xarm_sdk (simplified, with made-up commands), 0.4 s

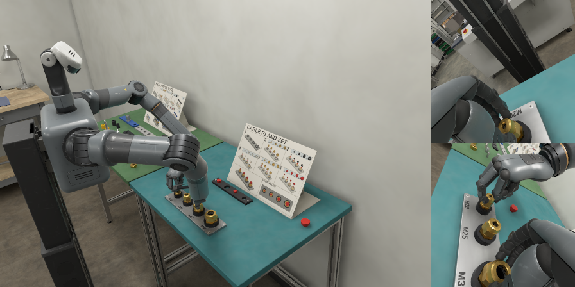R 445 -73 64, -1 0 -100, 34 94 0, 30, tips 17 21 123, 25 68 124, 6 68 124, -13 41 58. L 410 92 63, 0 -1 -100, 91 41 0, 18, tips 17 -29 123, 25 -65 124, 6 -63 124, -14 -43 56. Base. Camera 68 -1247 959, 34 82 -45, 90 -42 -9
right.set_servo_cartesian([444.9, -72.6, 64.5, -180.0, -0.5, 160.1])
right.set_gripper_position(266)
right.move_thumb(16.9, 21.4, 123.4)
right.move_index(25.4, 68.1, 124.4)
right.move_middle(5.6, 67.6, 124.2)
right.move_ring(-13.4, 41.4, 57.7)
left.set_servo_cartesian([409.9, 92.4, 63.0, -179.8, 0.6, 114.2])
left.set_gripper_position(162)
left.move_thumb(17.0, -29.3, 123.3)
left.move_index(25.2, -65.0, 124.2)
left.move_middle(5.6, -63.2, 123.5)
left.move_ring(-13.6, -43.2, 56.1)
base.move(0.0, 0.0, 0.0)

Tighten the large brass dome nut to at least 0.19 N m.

right.set_servo_cartesian([445.6, -74.2, 62.4, -179.7, 0.2, 113.6])
right.set_gripper_position(134)
right.move_thumb(18.0, 37.6, 120.2)
right.move_index(24.5, 59.5, 122.5)
right.move_middle(5.6, 59.2, 121.5)
right.move_ring(-13.3, 41.5, 57.5)
left.set_servo_cartesian([409.8, 92.4, 60.8, -179.6, -0.1, 81.8])
left.set_gripper_position(30)
left.move_thumb(18.6, -43.1, 119.4)
left.move_index(25.2, -58.3, 122.3)
left.move_middle(5.6, -57.0, 121.2)
left.move_ring(-13.5, -43.3, 56.2)
